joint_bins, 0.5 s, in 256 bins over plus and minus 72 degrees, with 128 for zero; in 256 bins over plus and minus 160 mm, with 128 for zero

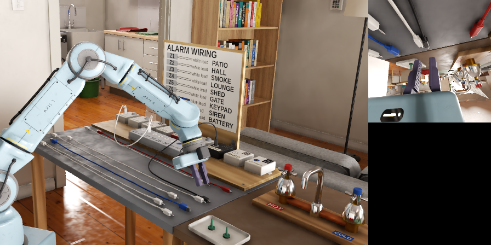R joints 33 37 -24 94 -33 50 71, 360 -492 842, -26 -42 -87, 84 -54 1, 17. Torso joints 357. Base. Camera -759 -726 1344, 93 25 -28, 27 -96 4

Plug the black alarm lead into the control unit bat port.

129 134 128 130 130 118 133 60 128 128 128 128
